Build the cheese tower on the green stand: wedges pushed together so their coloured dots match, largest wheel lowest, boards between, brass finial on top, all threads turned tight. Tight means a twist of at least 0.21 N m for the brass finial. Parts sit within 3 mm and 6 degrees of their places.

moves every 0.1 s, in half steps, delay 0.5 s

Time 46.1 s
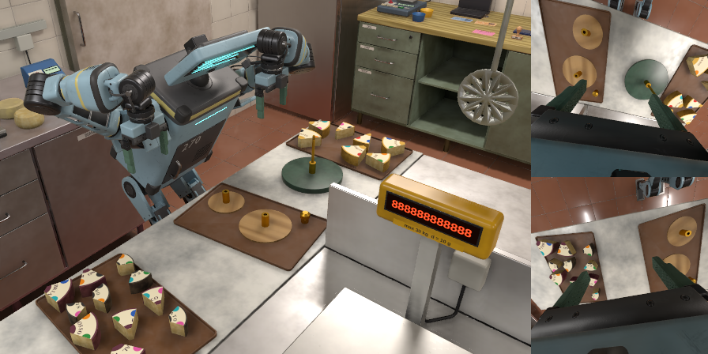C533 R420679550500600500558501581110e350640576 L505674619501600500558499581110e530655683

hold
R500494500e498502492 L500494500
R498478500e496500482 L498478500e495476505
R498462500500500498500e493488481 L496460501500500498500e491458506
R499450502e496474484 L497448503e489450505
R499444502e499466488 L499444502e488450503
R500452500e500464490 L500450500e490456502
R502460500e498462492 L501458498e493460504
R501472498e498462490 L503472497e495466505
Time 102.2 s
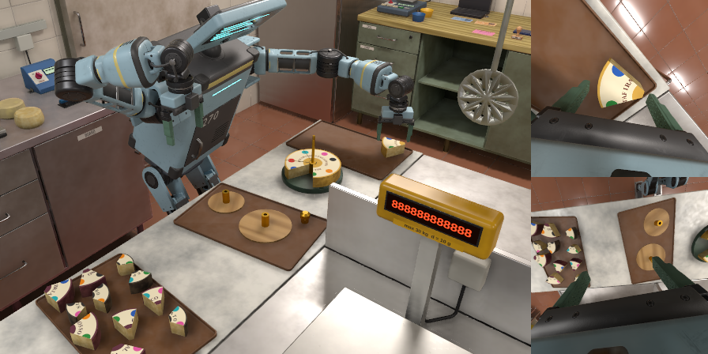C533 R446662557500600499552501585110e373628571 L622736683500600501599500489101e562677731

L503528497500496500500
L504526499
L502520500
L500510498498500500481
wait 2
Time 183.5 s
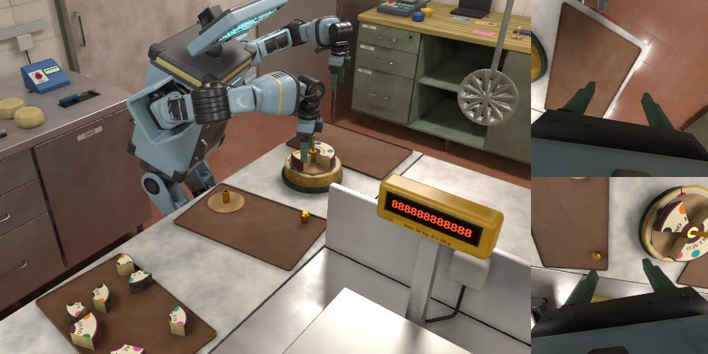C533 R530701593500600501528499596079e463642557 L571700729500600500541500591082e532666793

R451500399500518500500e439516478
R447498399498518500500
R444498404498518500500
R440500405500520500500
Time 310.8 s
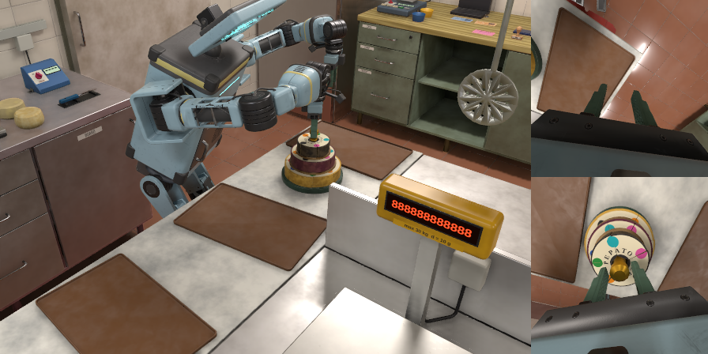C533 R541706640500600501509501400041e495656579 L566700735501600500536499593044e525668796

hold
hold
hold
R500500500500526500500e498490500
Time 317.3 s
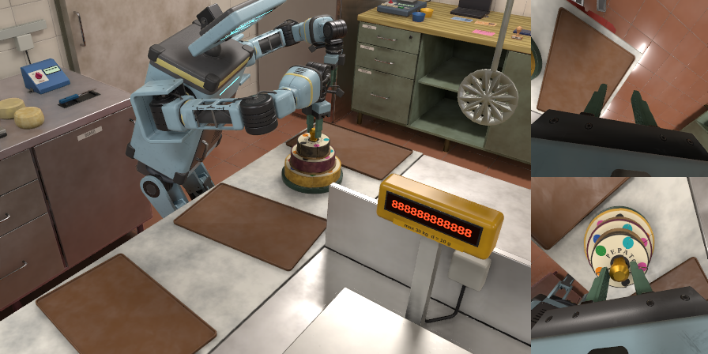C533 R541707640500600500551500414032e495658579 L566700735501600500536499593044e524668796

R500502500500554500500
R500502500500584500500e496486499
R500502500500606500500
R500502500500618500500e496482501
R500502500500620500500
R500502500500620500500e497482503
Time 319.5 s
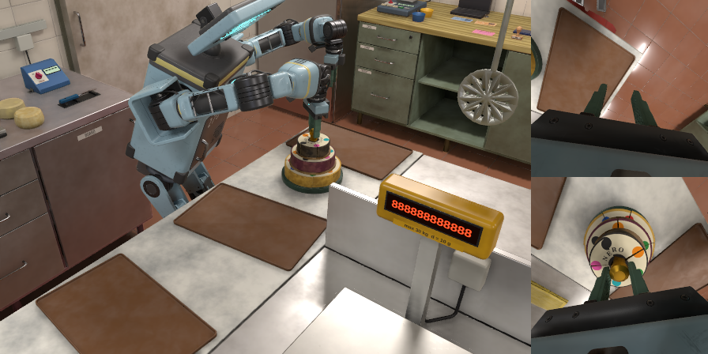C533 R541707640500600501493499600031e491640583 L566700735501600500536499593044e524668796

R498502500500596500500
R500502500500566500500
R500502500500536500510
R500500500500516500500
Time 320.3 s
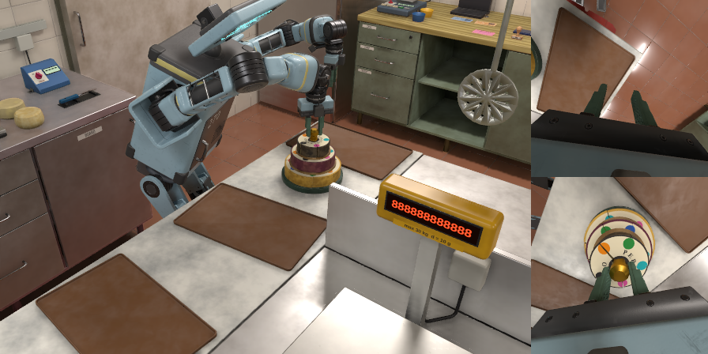C533 R541707640500600501599500515032e488630589 L566700735501600500536499593044e524668796

R500500500500450500500
R500500500500418500500
R500500500500394500500e510530481
R500500500500384500500
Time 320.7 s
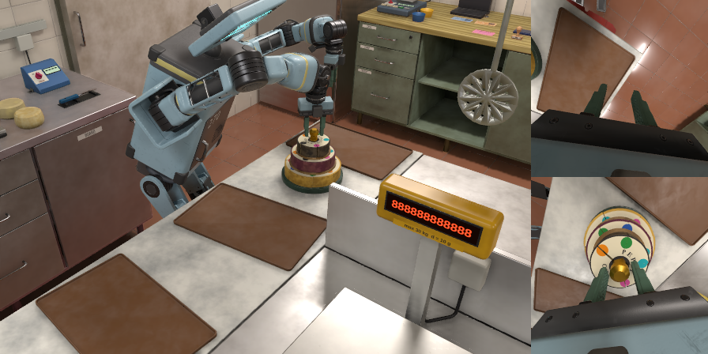C533 R541707640500600501599500511041e488630589 L566699735501600500536499593044e524668796

R500500500500382500500e509528486
R500500500500380500500
R500500500500380500500e508524490
R500500500498380500500
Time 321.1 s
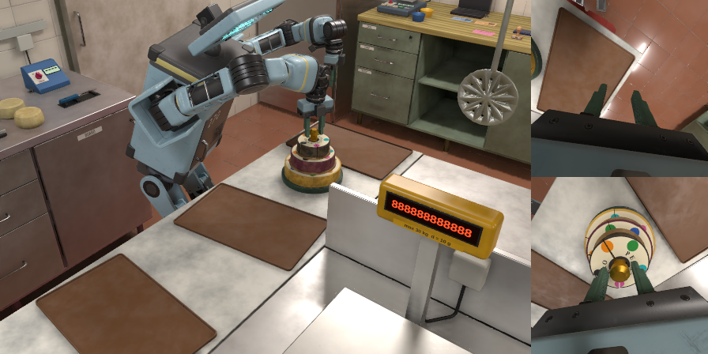C533 R540707640500600501589500546041e489633587 L566700735501600500536499593044e524668796

R502500500500380500500
R500502500500382500500e506524490
R500500500500382500500
R498500500500380500500
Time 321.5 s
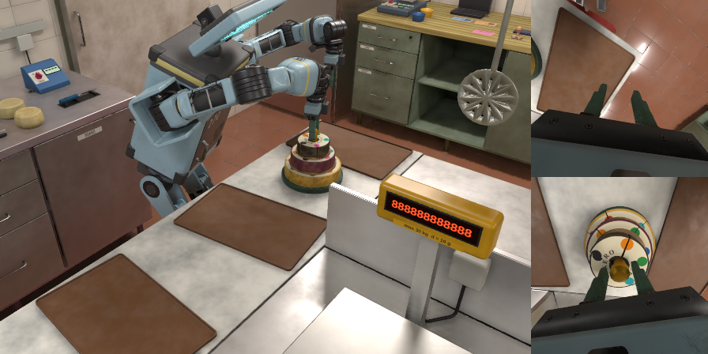C533 R540707640500600501510499599041e491640583 L566700735501600500536499593044e524668796

R500502500500382500500e504522493
R500500500500382500500
R500498502500380500500e506516501
R500502500500380500500
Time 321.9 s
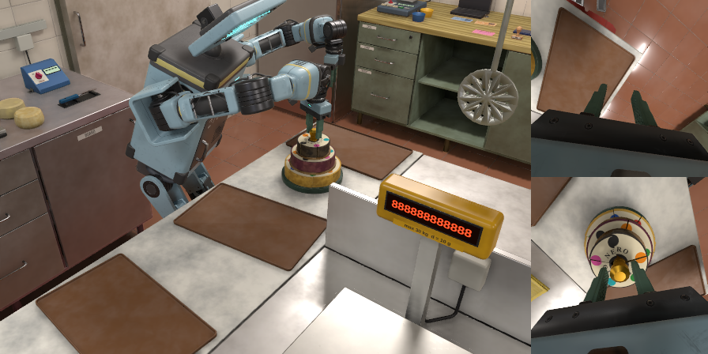C533 R541707640500600501429500570041e493646581 L566700735501600500536499593044e524668796

R502500500500380498500e503518495
R500500500500380500500
R500500500500382500500e504514499
R500502500500380500500
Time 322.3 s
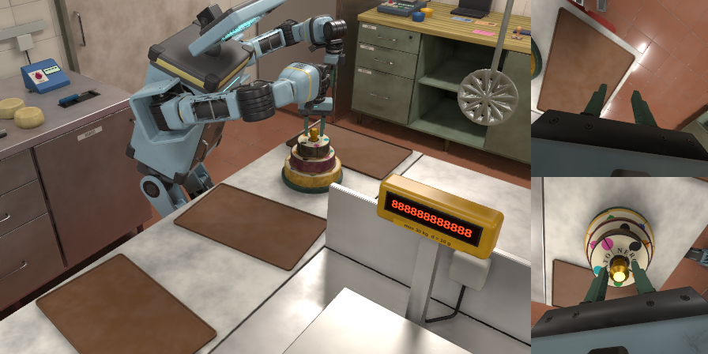C533 R541707640500600501400500500041e493650580 L566699735501600500536499593044e524668796

R500500500500382498500e504512501
R500500500500390500500
R500500500500404500500
R500502500500434500500
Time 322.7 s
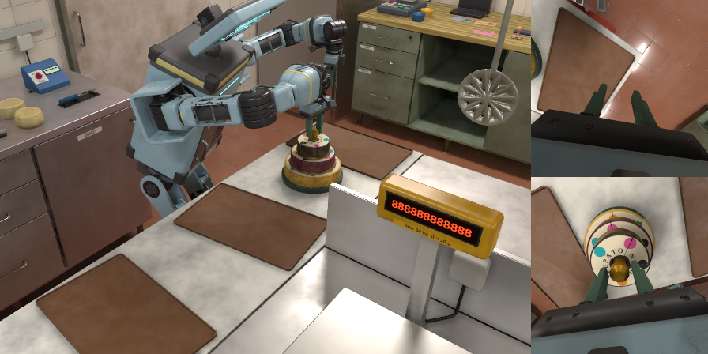C533 R541707640500600501447500415041e495655579 L566699735501600500536499593044e524668796

R500500500500464500480
R500500500500484500500e498494499
hold
hold
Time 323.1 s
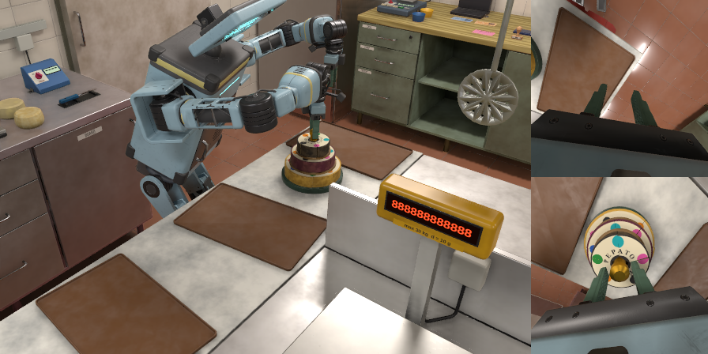C533 R541707640500600501528501404041e495658579 L566699735501600500536499593044e524668796

hold
hold
R500500500500510500500
R500500500500524500500
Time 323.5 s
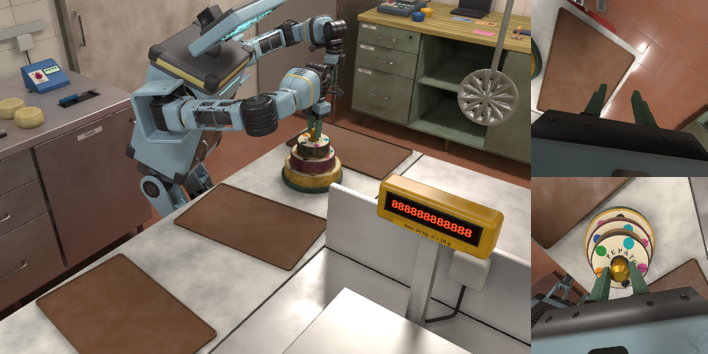C533 R541707640500600501551501414031e495658579 L566700735501600500536499593044e525668796

R500500500500554500500
R500500500500584500500
R500500500500604500500e496484501
R500500500500614500500
R500500500500618500500e497478505
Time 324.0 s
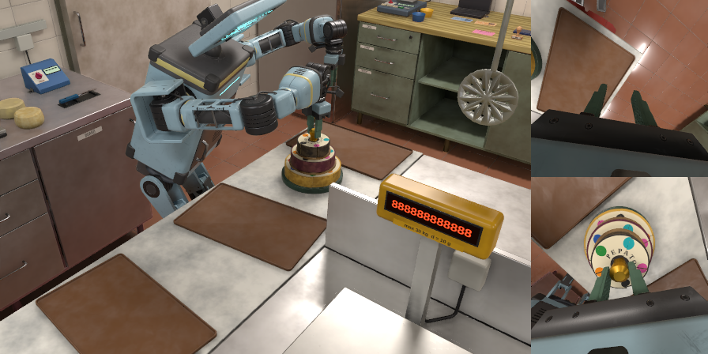C533 R541707640500600501547501412031e495658579 L566700735501600500536499593044e524668796

R500500500500618500500
R500500500500620500500
R500500500500620500500e494480501
R500500500500618500500
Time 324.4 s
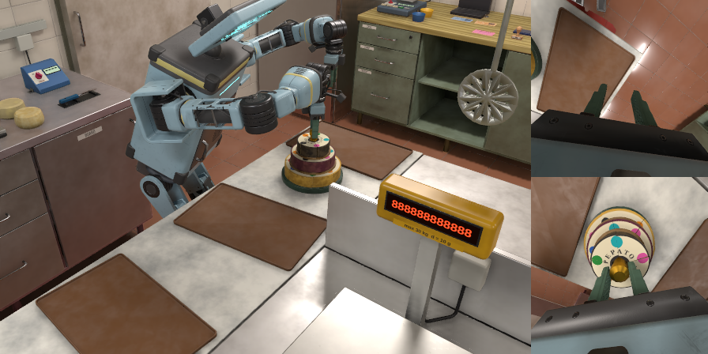C533 R541707640500600501484500401031e495655579 L566699735501600500536499593044e524668796

R500500500500620500500e495480503
R500500500500620500500
R500500500500620500500e495476505
R500500500500620500500
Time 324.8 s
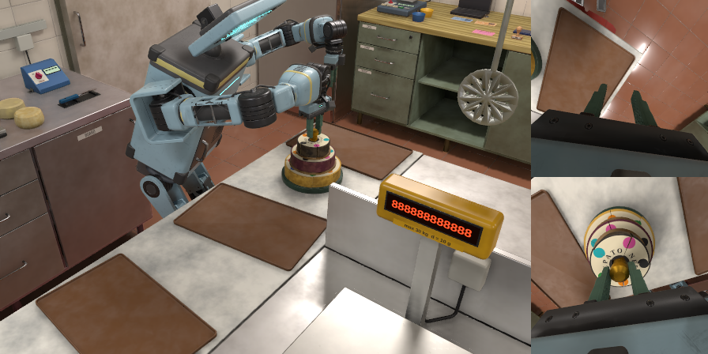C533 R541707640500600500413500451031e494651580 L566700735501600500536499593044e524668796

R500500500500620500500e494474510
R500500500500618500500
R500500500500620500500e494476510
R500500500500618500500
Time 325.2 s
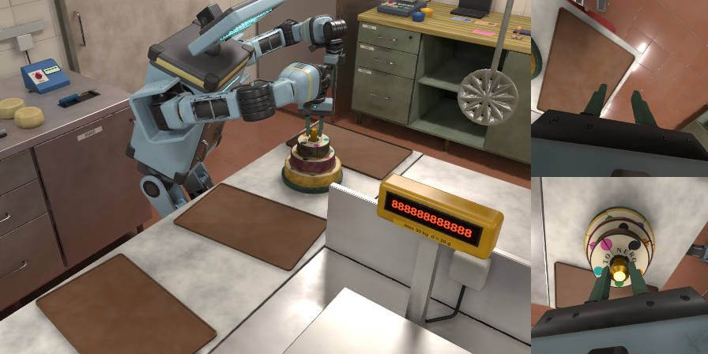C533 R541707640500600500407500536031e493647581 L566699735501600500536499593044e524668796

R500500500500620500500e490470511
R500500500500618500500
R500500500500618500500e492470516
R500500500500614500500
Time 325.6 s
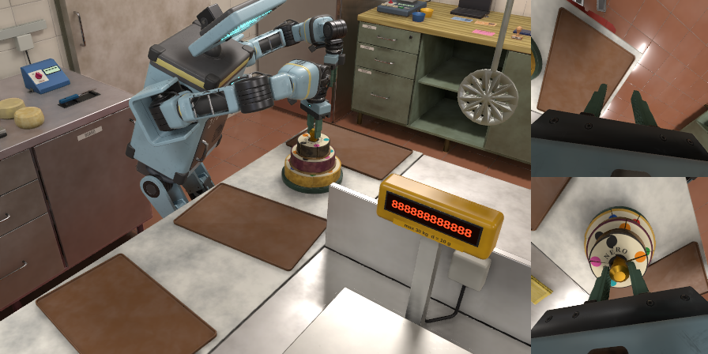C533 R541707640500600500470499595031e492642582 L566699735501600500536499593044e524668796

R500500500500608500500e490470519
R500500500500590500500
R500500500500568500500
R500500500500542500500
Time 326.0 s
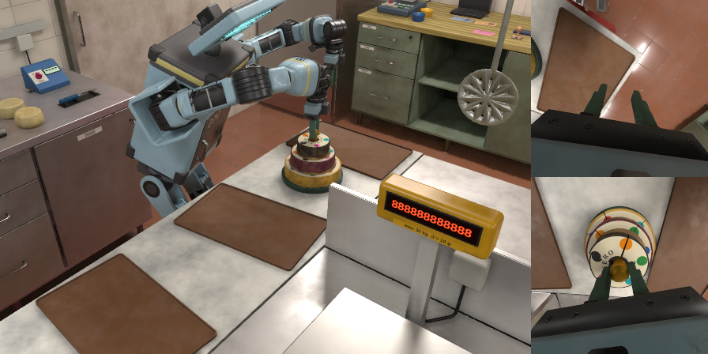C533 R541707640500600501556500583031e490636585 L566699735501600500536499593044e524668796

R500500500500522500500
R500500498500512500500
hold
hold
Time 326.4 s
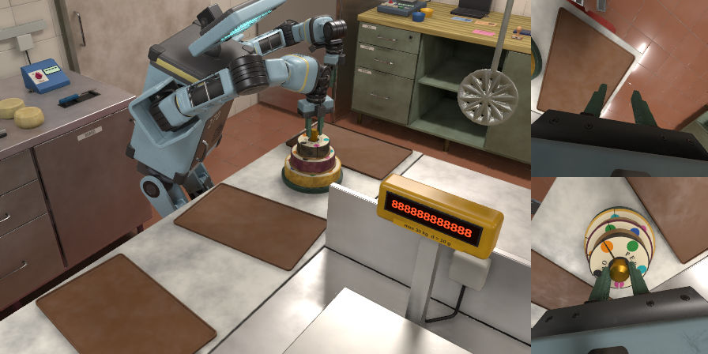C533 R541707641500600501597500526031e488631588 L566700735501600500536499593044e524668796

R500500498498512500500
R500500498498522500500
R500500500500530500500
R498500500500534500500
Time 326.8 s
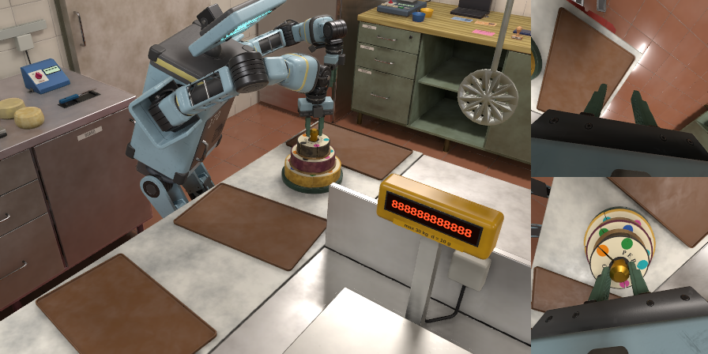C533 R541707641500600501599500512031e488631589 L566700735501600500536499593044e524668796

R500500500500524500500
R500500500500512500500
hold
hold
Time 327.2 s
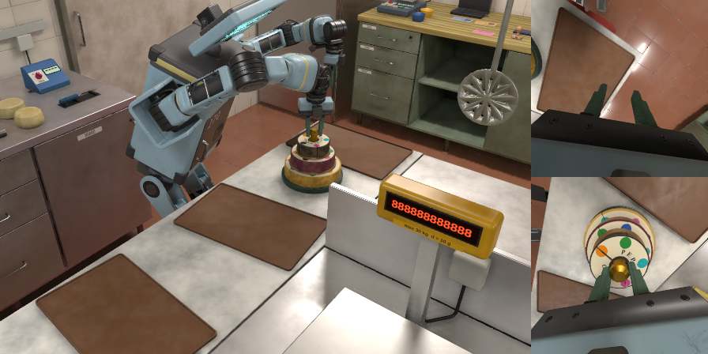C533 R541707640500600500600500502032e488630589 L566700735501600500536499593044e524668796

R500500500500502500519
Re498492507
hold
hold
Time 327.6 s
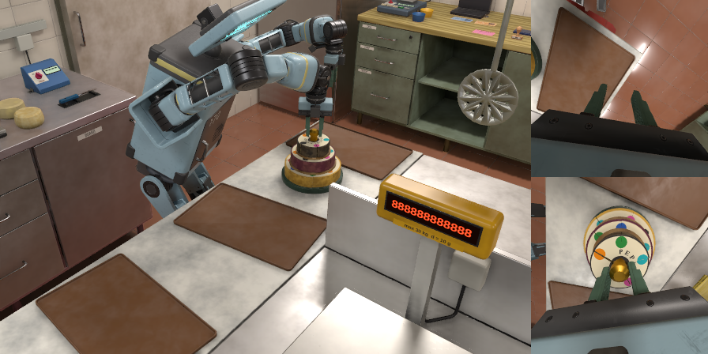C533 R541707640500600501599500490031e488629590 L566700735501600500536499593044e524668796

R497496495
R494484485500498500500
R485470462500492500500
R470460433500486500500
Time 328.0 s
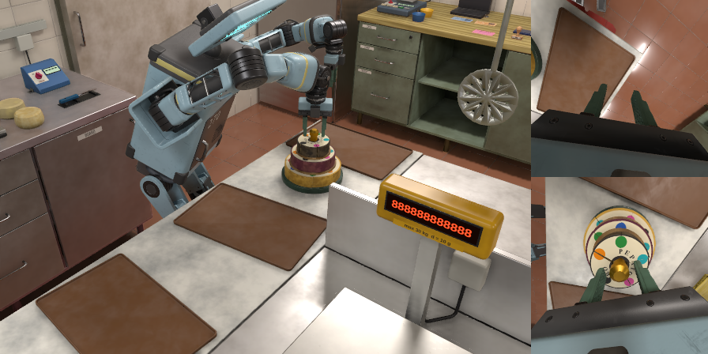C533 R541707641500600501599500489050e487628591 L566699735501600500536499593044e524668796

R453464415500482500500e444498413
R437480408500478500500e435512398
R424494413500476502500e429518402
R412498424500476502500e424528405
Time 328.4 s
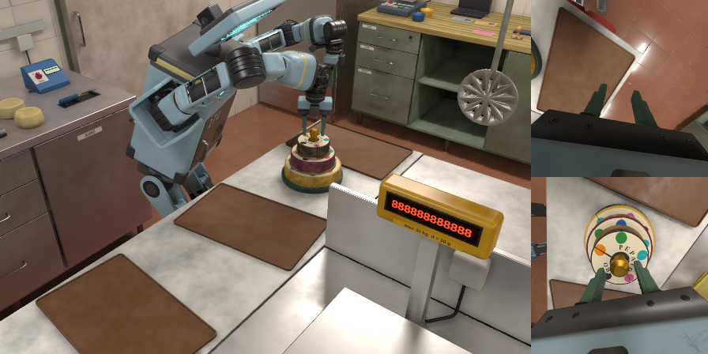C533 R539704637500600501600500491050e485627587 L566700735501600500536499593044e524668796

R412502441500478500500e426528421
R418504458498482500500e434524440
R439502476498488500500e455522459
R464504488500492502500e477522475
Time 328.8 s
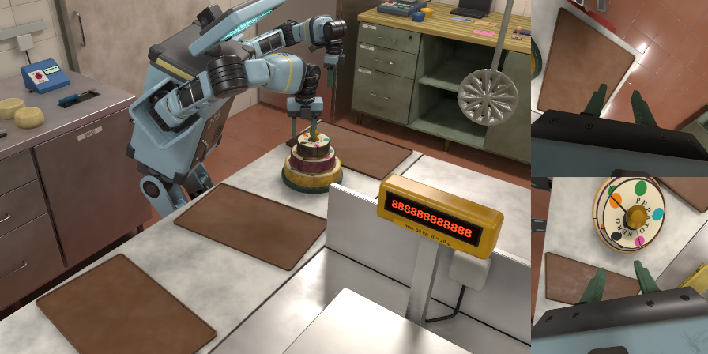C533 R526699618500600501600500507050e471628567 L566699735501600500536499593044e524668796

R486504495e495518487
R498502499
hold
hold
